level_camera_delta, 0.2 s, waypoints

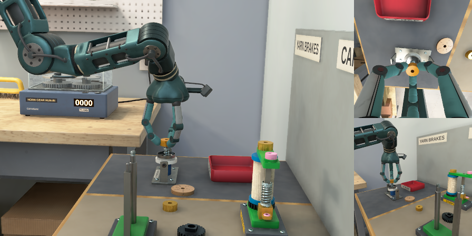R -18 272 1074, -1 100 0, -47 0 -88, 24, tips 0 -21 152, 17 10 152, -17 10 152. Camera 365, 1 20 98, 100 -3 0

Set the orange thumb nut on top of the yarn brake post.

R500501500500546499485t500515493i480488488m521488488
